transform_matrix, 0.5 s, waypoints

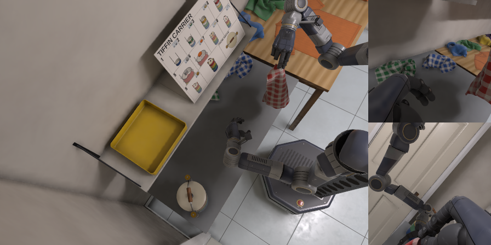R 413 -72 458, -13 51 -85, -22 82 52, 0, tips 14 40 125, 25 47 125, 7 52 126, -10 43 56, -22 42 51. L 433 150 202, -30 -64 -71, -91 42 0, 44, tips 15 -17 124, 24 -77 125, 6 -77 125, -10 -40 66, -22 -39 60. Base. Camera 296 580 1484, 29 -21 -93, -82 -56 -13
right matrix: -0.967 -0.219 -0.130 0.413 -0.254 0.823 0.507 -0.072 -0.004 0.524 -0.852 0.458; gripper: 0.000; thumb: 0.014 0.040 0.125; index: 0.025 0.047 0.125; middle: 0.007 0.052 0.126; ring: -0.010 0.043 0.056; little: -0.022 0.042 0.051
left matrix: -0.300 -0.906 -0.299 0.433 -0.640 0.423 -0.641 0.150 0.707 -0.001 -0.707 0.202; gripper: 0.044; thumb: 0.015 -0.017 0.124; index: 0.024 -0.077 0.125; middle: 0.006 -0.077 0.125; ring: -0.010 -0.040 0.066; little: -0.022 -0.039 0.060
base: 0.000 0.000 0.000

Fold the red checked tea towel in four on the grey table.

right matrix: -0.965 -0.225 -0.135 0.411 -0.263 0.821 0.506 -0.073 -0.003 0.524 -0.852 0.458; thumb: 0.018 0.065 0.115; index: 0.020 0.037 0.121; middle: 0.005 0.040 0.120; ring: -0.010 0.042 0.056; little: -0.021 0.042 0.051
left gripper: 0.045; thumb: 0.015 -0.018 0.124; index: 0.024 -0.076 0.125; middle: 0.006 -0.076 0.125; ring: -0.010 -0.041 0.066; little: -0.021 -0.039 0.059
